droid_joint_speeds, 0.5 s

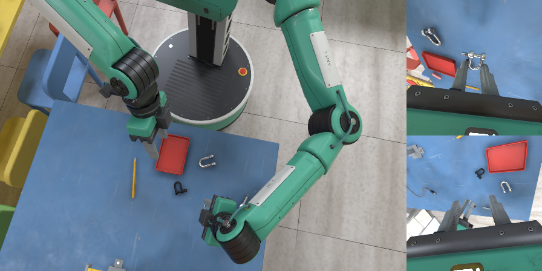R joints 133 3 -121 94 -64 47 162, 579 121 1040, 34 25 -91, -92 -9 -37, 51. L joints 73 42 -64 72 -80 99 128, 669 280 887, -21 -40 -89, 96 8 -26, 23. Torso joints 543. Camera 701 275 1727, -25 -9 -96, -36 93 1

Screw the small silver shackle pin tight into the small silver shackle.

[0.06, 0.17, -0.03, 0.19, -0.04, -0.04, 0.00, 0.46, 0.08, 0.01, -0.18, 0.20, -0.42, -0.03, -0.34, 1.00, 0.000]
